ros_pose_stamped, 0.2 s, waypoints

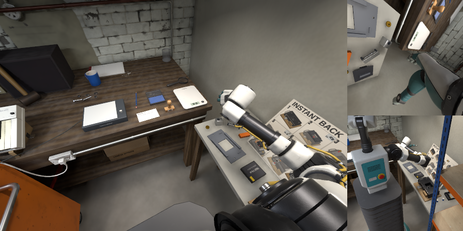R 440 -573 1048, 17 -87 -47, 78 41 -48, 96, tips 15 -22 117, 21 113 120, 4 114 120, -13 115 117, -28 112 97. Base. Head -26 46. Camera 64 -41 1537, 63 -30 -72, -44 -90 0
pose: {position: {x: 0.4396, y: -0.5732, z: 1.0477}, orientation: {x: 0.338, y: 0.788, z: -0.426, w: 0.289}}
gripper: {position: 0.0960}
thumb: {thumb_x: 0.0152, thumb_y: -0.0224, thumb_z: 0.1173}
index: {index_x: 0.0209, index_y: 0.1135, index_z: 0.1201}
middle: {middle_x: 0.0038, middle_y: 0.1145, middle_z: 0.1202}
ring: {ring_x: -0.0126, ring_y: 0.1147, ring_z: 0.1172}
little: {little_x: -0.0283, little_y: 0.1122, little_z: 0.0967}
base: {forward: 0.0000, left: 0.0000, turn_left: 0.000}
head: {pan: -0.450, tilt: 0.798}

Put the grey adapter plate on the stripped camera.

pose: {position: {x: 0.4233, y: -0.5699, z: 1.0356}, orientation: {x: 0.326, y: 0.822, z: -0.416, w: 0.213}}
thumb: {thumb_x: 0.0152, thumb_y: -0.0214, thumb_z: 0.1183}
index: {index_x: 0.0209, index_y: 0.1135, index_z: 0.1191}
middle: {middle_x: 0.0038, middle_y: 0.1145, middle_z: 0.1212}
ring: {ring_x: -0.0126, ring_y: 0.1153, ring_z: 0.1169}
little: {little_x: -0.0283, little_y: 0.1131, little_z: 0.0962}
